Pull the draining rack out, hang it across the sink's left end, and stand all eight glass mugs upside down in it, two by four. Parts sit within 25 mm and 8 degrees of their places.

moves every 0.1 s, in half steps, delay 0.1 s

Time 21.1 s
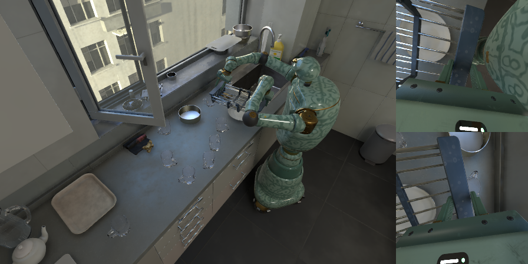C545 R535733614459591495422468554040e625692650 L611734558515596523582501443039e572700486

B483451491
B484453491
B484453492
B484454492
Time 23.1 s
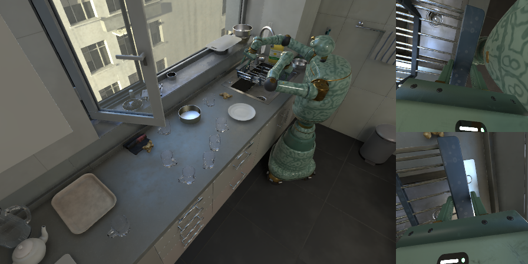C545 R595733696459591499428468562040e686692722 L665734634517596522576501435039e617700564

B496489498
B497492498
B498494499
B499496499
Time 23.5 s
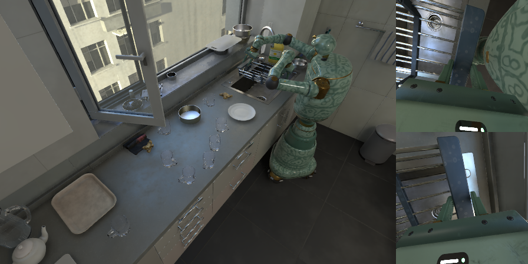C545 R599733701459591499428468562040e690692725 L668734638517596521576501435039e620700568

hold
hold
hold
R494504503 L494506501500500500500
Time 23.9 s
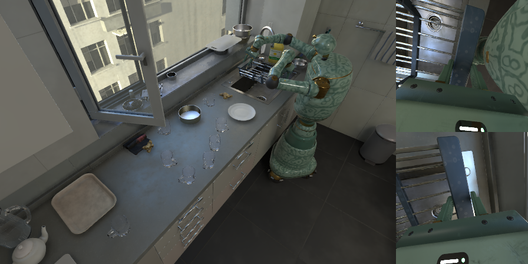C545 R599733702459591499429468562040e690692726 L668734638517596521576501435039e620700568

R485514508 L484514506
R469526513 L471524511
R458536518 L459536514500500500500
R458548518 L457550514
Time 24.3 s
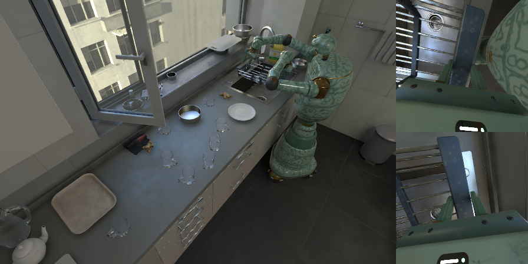C545 R594738703459591499429469563040e686696722 L663738640517596521576501435039e619705567

R462556518 L461560512
R473564513 L475566509e501562494
R487568507 L488568503498500500500e506562497
R497564506 L496566500
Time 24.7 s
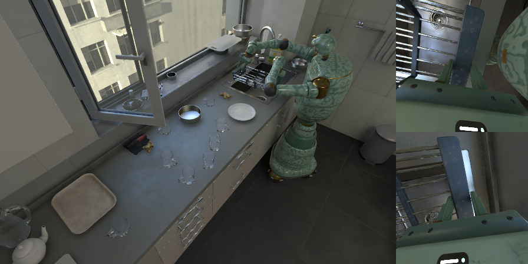C545 R587751706459591499429468563040e681704719 L656752643518596522575501434039e620719566

R500556504502500500500 L502560500
R502552502 L504552498
R502546502 L502546498
R500542502 L502546498
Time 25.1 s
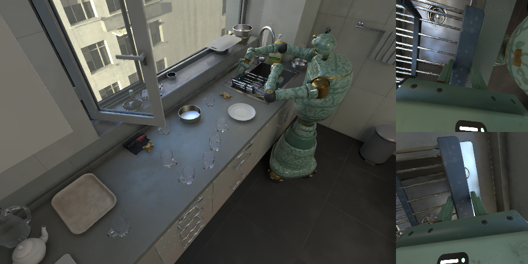C545 R587764707458591499429468563040e681710719 L656764643518596522575501434039e622728564

R502542500 L502544498
R502538500 L504540498
R502534502 L502538498
R502526502 L502530498
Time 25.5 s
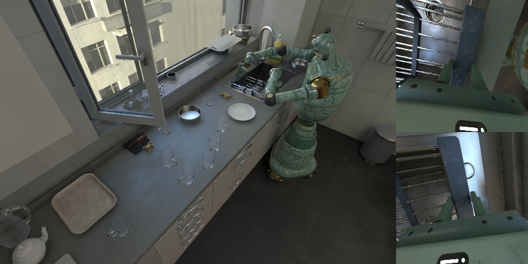C545 R587773707458591499429468563040e681715718 L656773643517596522575502434039e624735563

R500516502 L502518498
R500506502 L502508500
hold
hold
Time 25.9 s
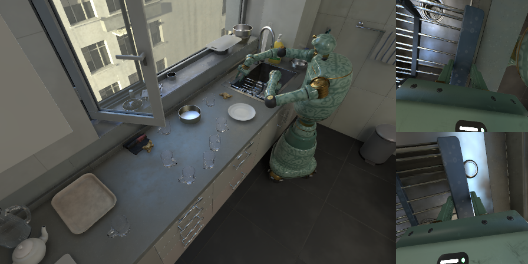C545 R587777707458591499429468563040e681717717 L656777643518596522575501434039e624736563

L502500498
hold
R502500502 L502504498
R502502502 L502506500
R502506502 L502508500
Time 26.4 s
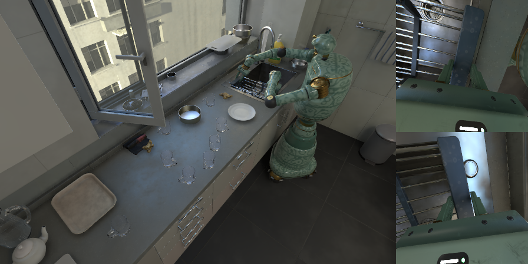C545 R587777707458591499429468563040e681717718 L656777643518596522575501434039e624737563

R502506502 L502510500e504512502
R502508502 L502512498
R502508502 L502512498
R500508502 L502512500
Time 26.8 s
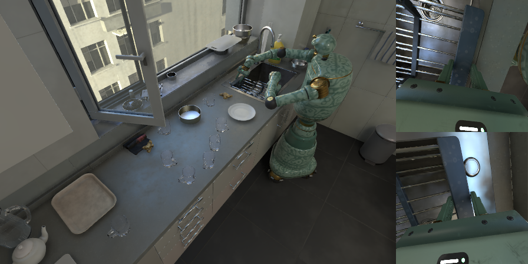C545 R587780707458591499429468563040e681718717 L656780643518596522575501434039e625739562

R502508500 L502512500
R502498500500500500500 L502498500500500500500
hold
L502500500
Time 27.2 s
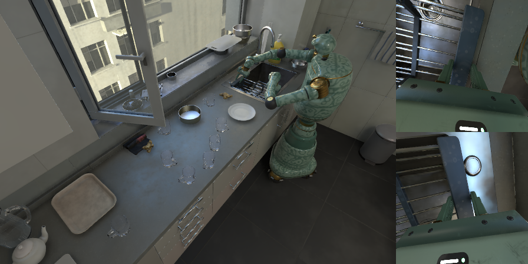C545 R587780707459591499429469563040e681719717 L656780643518596522575501434039e625739563

hold
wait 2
R500498500 L502502500
R500500502502500500514 L502504500498500500514
hold
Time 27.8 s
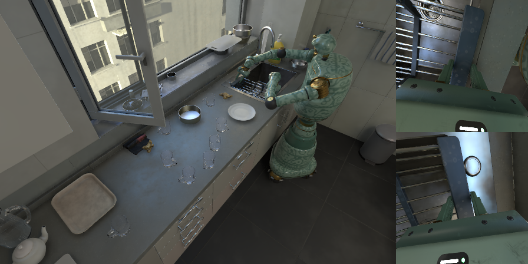C545 R587781707458591500429468563040e681719717 L656780643518596521575501434053e625739563

R502500498 L504506498
hold
hold
hold
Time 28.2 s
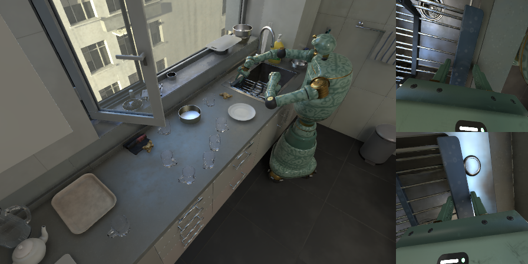C545 R587781707459591500429468563054e681719717 L656780643518596521575501434052e625739563

R502496498 L504504498
R502492498 L504498498
R502484500500500500536 L504488498500500500540
R502464500 L502466500502500502540
